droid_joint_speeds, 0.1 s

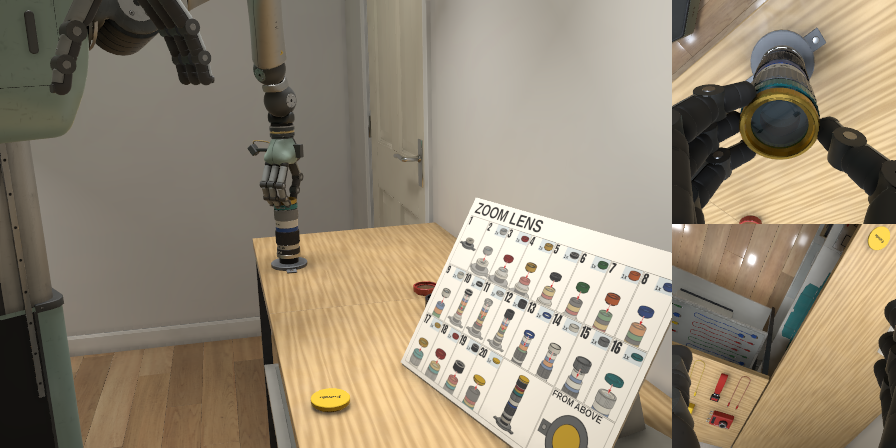R joints 135 -2 -116 81 -71 48 81, 515 45 1348, 0 0 -100, 0 100 0, 126, tips 0 -75 145, 23 74 147, 0 74 147, -23 74 147. L joints 18 116 -135 94 24 21 9, -130 683 1021, 0 0 -100, -34 94 0, 48, tips 0 31 145, 23 -27 146, 0 -35 147, -23 -26 145. Torso joints 920. Base. Camera 1231 -270 1363, -75 61 -24, 64 77 -5

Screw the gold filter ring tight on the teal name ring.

[0.00, 0.00, 0.00, 0.00, 0.00, 0.00, 0.00, 0.00, 0.000, 0.000, 0.000, 0.000, 0.000, 0.000, 0.000, 0.000, 0.000, 0.000, 0.000, 0.000, -0.29, -0.14, 0.03, -0.03, 0.33, -0.08, -1.22, 0.73, 0.000, 0.000, 0.000, 0.000, 0.000, 0.000, 0.000, 0.000, 0.000, 0.000, 0.000, 0.000, 0.000, 0.000, 0.000, 0.00]
